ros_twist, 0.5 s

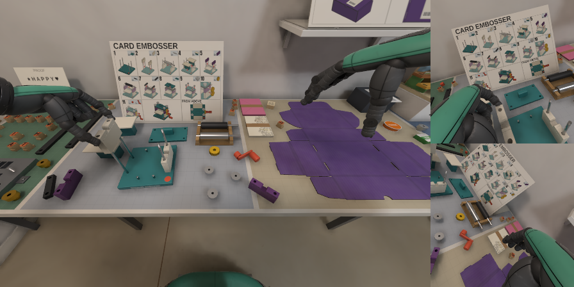R 430 -228 229, 0 0 -100, 87 49 0, 96, tips 15 -12 123, 21 106 124, 4 106 125, -13 107 122, -28 104 102. L 460 264 168, 4 -41 -91, -99 -10 0, 48, tips 15 -4 124, 15 -89 125, 6 -45 63, -10 -43 56, -22 -42 51. Base. Head 0 32. Camera 199 0 386, 69 0 -72, 0 -100 0

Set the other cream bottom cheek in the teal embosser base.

right_twist: {linear: {x: 0.000, y: 0.000, z: 0.000}, angular: {x: 0.00, y: 0.00, z: 0.00}}
right_gripper: {position: 0.096}
right_thumb: {thumb_x: 0.000, thumb_y: 0.000, thumb_z: 0.000}
right_index: {index_x: 0.000, index_y: 0.000, index_z: 0.000}
right_middle: {middle_x: 0.000, middle_y: 0.000, middle_z: 0.000}
right_ring: {ring_x: 0.000, ring_y: 0.000, ring_z: 0.000}
right_little: {little_x: 0.000, little_y: 0.000, little_z: 0.000}
left_twist: {linear: {x: 0.001, y: 0.000, z: -0.079}, angular: {x: 0.00, y: 0.00, z: 0.00}}
left_gripper: {position: 0.033}
left_thumb: {thumb_x: 0.000, thumb_y: 0.000, thumb_z: 0.000}
left_index: {index_x: 0.000, index_y: 0.000, index_z: 0.000}
left_middle: {middle_x: 0.000, middle_y: 0.000, middle_z: 0.000}
left_ring: {ring_x: 0.000, ring_y: 0.000, ring_z: 0.000}
left_little: {little_x: 0.000, little_y: 0.000, little_z: 0.000}
cmd_vel: {linear: {x: 0.000, y: 0.000}, angular: {z: 0.000}}
head: {pan: 0.00, tilt: 0.00}
